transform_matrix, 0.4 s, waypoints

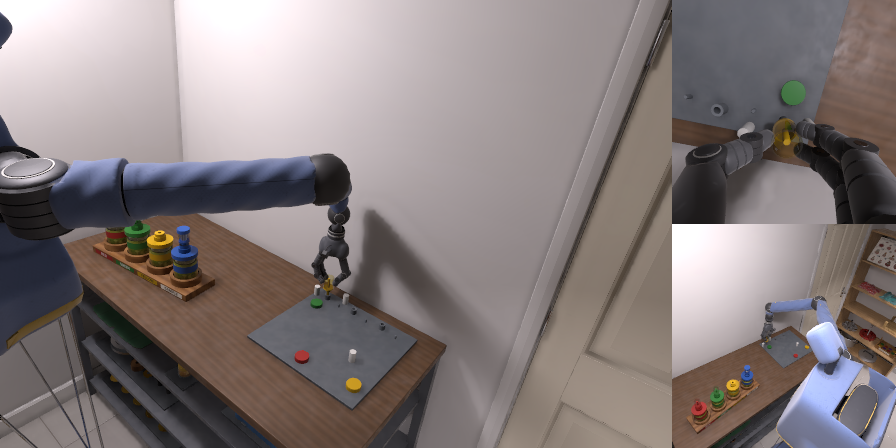R 836 -518 97, 0 2 -100, 1 100 2, 26, tips 0 -24 175, 15 24 177, -15 24 177. Base. Camera -346 -1066 951, 82 38 -44, 46 -88 10
matrix: -1.000 0.015 -0.003 0.836 0.015 1.000 0.021 -0.518 0.004 0.021 -1.000 0.097; gripper: 0.026; thumb: 0.000 -0.024 0.175; index: 0.015 0.024 0.177; middle: -0.015 0.024 0.177
base: 0.000 0.000 0.000

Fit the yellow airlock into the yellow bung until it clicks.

matrix: -1.000 0.006 -0.004 0.822 0.006 1.000 0.021 -0.469 0.004 0.021 -1.000 0.157; gripper: 0.011; thumb: 0.000 0.003 0.163; index: 0.015 0.002 0.169; middle: -0.015 0.002 0.169
base: 0.000 0.000 -0.001
